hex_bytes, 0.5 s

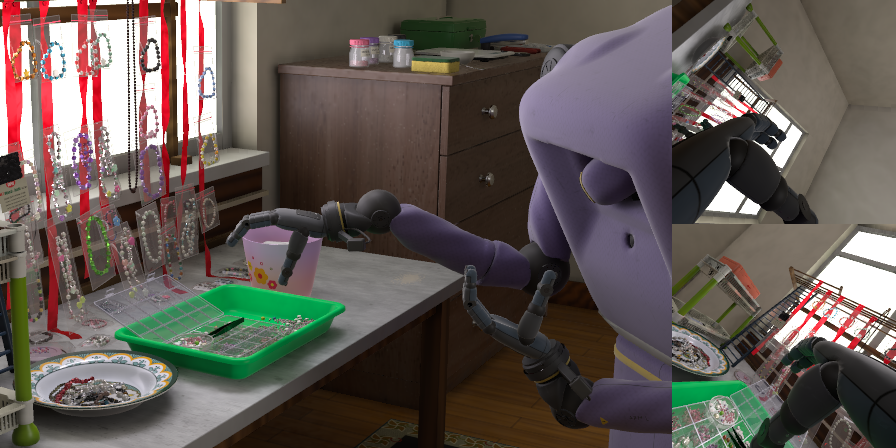R -113 460 1708, -64 77 -2, -77 -64 -2, 83, tips 17 -11 104, 26 92 107, 7 92 107. L 234 402 1409, -1 -100 1, 100 -1 -6, 83, tips 17 11 104, 26 -92 107, 7 -92 107. Camera 1043, 0 23 97, 100 -2 0

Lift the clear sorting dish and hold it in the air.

82A82D8958F481E7F5000800800800800800800800800800800800800800800800000800800800800800800800800800
